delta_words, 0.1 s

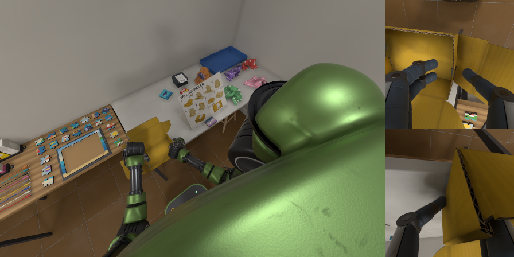R -146 901 386, -42 86 30, -64 -4 -77, 5, tips 0 -12 145, 12 13 145, -12 7 143. L -316 819 231, 8 98 19, -81 17 -56, 40, tips 0 29 145, 12 -27 146, -12 -28 146. Base. Camera 925, 0 86 50, 100 0 0

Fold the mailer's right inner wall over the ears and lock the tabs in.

R down 2 tipaway 0 close 5t500519490i500498501m500479486 L down 13 away 1 tipaway 0 close 8t500496500i500504500m500505500 B500500500
